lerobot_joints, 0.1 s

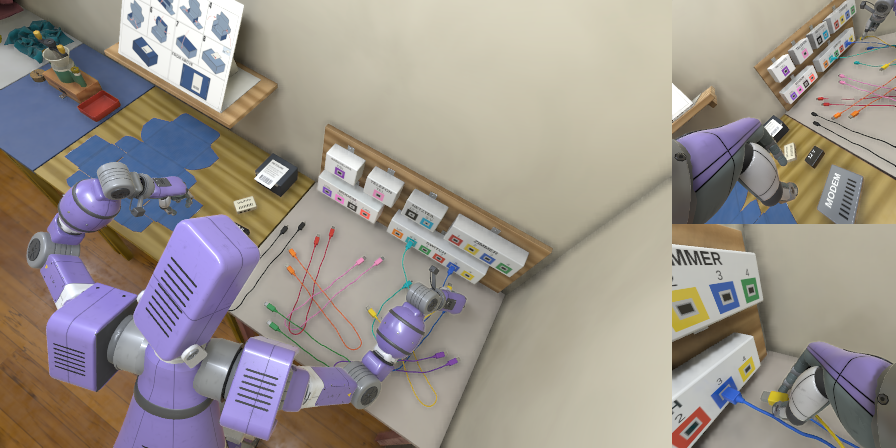R joints 46 42 21 87 5 -77 88, 527 -629 99, 60 -6 -80, -13 -99 -3, 4, tips 15 32 124, 16 58 126, 7 45 63, -10 43 56. L joints 84 59 -22 122 82 -94 15, 459 219 263, 0 -1 -100, -82 57 -1, 15, tips 15 -25 124, 15 -68 125, 6 -43 75, -10 -40 67. Torso joints 387. Base. Camera -33 -281 1251, 51 5 -86, 27 -96 10
{"right_j1.pos": 46.3, "right_j2.pos": 41.6, "right_j3.pos": 20.6, "right_j4.pos": 86.8, "right_j5.pos": 4.9, "right_j6.pos": -76.7, "right_j7.pos": 87.7, "right_grip.pos": 5, "right_thumb_x.pos": 14.9, "right_thumb_y.pos": 31.8, "right_thumb_z.pos": 124.4, "right_index_x.pos": 15.8, "right_index_y.pos": 57.6, "right_index_z.pos": 125.6, "right_middle_x.pos": 6.6, "right_middle_y.pos": 44.8, "right_middle_z.pos": 63.1, "right_ring_x.pos": -10.0, "right_ring_y.pos": 42.7, "right_ring_z.pos": 56.2, "left_j1.pos": 83.9, "left_j2.pos": 58.6, "left_j3.pos": -21.7, "left_j4.pos": 122.3, "left_j5.pos": 82.3, "left_j6.pos": -94.3, "left_j7.pos": 14.8, "left_grip.pos": 16, "left_thumb_x.pos": 15.0, "left_thumb_y.pos": -25.3, "left_thumb_z.pos": 124.4, "left_index_x.pos": 15.1, "left_index_y.pos": -68.0, "left_index_z.pos": 125.3, "left_middle_x.pos": 6.2, "left_middle_y.pos": -43.3, "left_middle_z.pos": 74.6, "left_ring_x.pos": -10.0, "left_ring_y.pos": -40.1, "left_ring_z.pos": 66.5, "t1.pos": 387.1, "forward.pos": 0.0, "left.pos": 0.0, "turn_left.pos": 0.0}

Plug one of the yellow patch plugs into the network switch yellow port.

{"right_j1.pos": 53.2, "right_j2.pos": 41.5, "right_j3.pos": 17.2, "right_j4.pos": 78.8, "right_j5.pos": -0.9, "right_j6.pos": -76.5, "right_j7.pos": 91.8, "right_grip.pos": 0, "right_thumb_x.pos": 16.0, "right_thumb_y.pos": 45.6, "right_thumb_z.pos": 120.5, "right_index_x.pos": 17.8, "right_index_y.pos": 44.0, "right_index_z.pos": 120.8, "right_middle_x.pos": 6.5, "right_middle_y.pos": 44.8, "right_middle_z.pos": 62.9, "right_ring_x.pos": -10.0, "right_ring_y.pos": 42.7, "right_ring_z.pos": 56.2, "left_j1.pos": 83.9, "left_j2.pos": 58.5, "left_j3.pos": -21.7, "left_j4.pos": 122.3, "left_j5.pos": 82.3, "left_j6.pos": -94.3, "left_j7.pos": 14.7, "left_grip.pos": 16, "left_thumb_x.pos": 15.2, "left_thumb_y.pos": -24.6, "left_thumb_z.pos": 124.7, "left_index_x.pos": 15.6, "left_index_y.pos": -68.3, "left_index_z.pos": 125.8, "left_middle_x.pos": 6.1, "left_middle_y.pos": -43.1, "left_middle_z.pos": 74.5, "left_ring_x.pos": -10.0, "left_ring_y.pos": -40.0, "left_ring_z.pos": 66.6, "t1.pos": 387.2, "forward.pos": 0.0, "left.pos": 0.0, "turn_left.pos": 0.0}
